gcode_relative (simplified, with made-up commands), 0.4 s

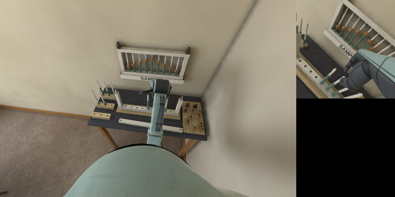R 623 -134 1040, 6 -1 -100, 99 -12 6, 14, tips 19 34 149, 20 80 150, 8 54 81, -13 49 74. Base. Head -9 53. Camera 103 -13 1687, 60 -10 -79, -16 -99 0

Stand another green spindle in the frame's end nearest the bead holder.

G91 G1 X24.4 Y78.3 Z11.3 A0.0 B0.0 C0.0 S13.7
M100 (index) 0.3 -1.6 0.0
M100 (middle) -0.9 -2.0 4.9
M100 (ring) 0.0 -0.6 2.8
